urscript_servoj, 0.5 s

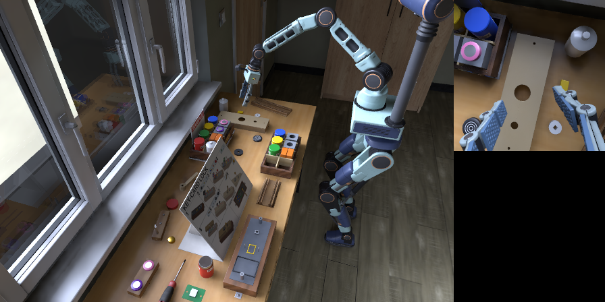R joints 21 48 28 83 -19 39 -18, 673 11 154, 25 14 -96, 46 -89 -1, 77. Torso joints 356. Base. Camera 214 1586 1214, 26 -71 -66, -95 -31 -3
servoj([0.3629, 0.8399, 0.4895, 1.4528, -0.3237, 0.6848, -0.3196])
rq_move(113)
set_torso([0.356])
set_base([0.000, 0.000, 0.0000])

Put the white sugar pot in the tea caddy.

servoj([0.2410, 1.0161, 0.3166, 1.0838, -0.2950, 0.7537, -0.0425])
set_base([0.000, 0.000, 0.0001])
